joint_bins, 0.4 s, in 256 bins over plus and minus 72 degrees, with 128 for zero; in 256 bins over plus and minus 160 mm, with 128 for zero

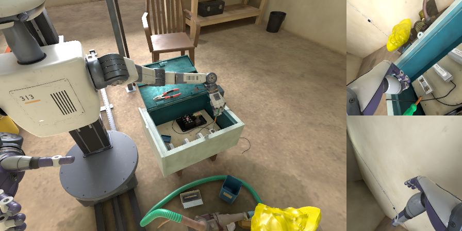R joints 132 21 -128 133 -8 -80 -154, 499 54 921, 46 89 1, 80 -43 41, 96, tips 15 -12 123, 21 106 124, 4 106 125, -13 107 122, -28 104 102. L joints -42 36 71 59 91 -71 -90, 72 752 399, 4 11 -99, -100 4 -3, 0, tips 15 -42 125, 24 -51 126, 7 -52 125, -10 -40 63, -22 -39 57. Torso joints 350. Base. Camera 702 202 1200, -65 27 -71, 40 92 -2

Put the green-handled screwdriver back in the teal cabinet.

128 128 128 128 128 128 128 255 128 128 128 128 128 128 128 128 128 128 128 128 128 128 128 127 129 137 120 132 129 134 87 128 145 129 127 113 127 128 113 128 128 128 129 127 128 129 128 128 128 128
